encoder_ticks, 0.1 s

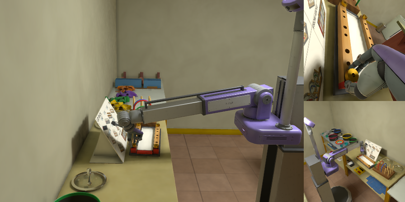R joints -10 82 317 -26 -108 132, 778 42 900, 0 0 -100, -57 -82 0, 25, tips 15 26 122, 24 66 123, 6 67 123, -8 28 64, -17 31 56. Torso joints 707. Base. Camera 713 1623 1659, -2 -96 -29, -100 2 2
1932,2986,317,1747,816,3552,25,15,26,122,24,66,123,6,67,123,-8,28,64,-17,31,56,707,0,0,2048

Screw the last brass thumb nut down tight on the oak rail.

1913,2981,276,1661,952,3326,26,15,26,122,24,66,123,6,67,122,-9,28,64,-16,31,58,707,0,0,2048
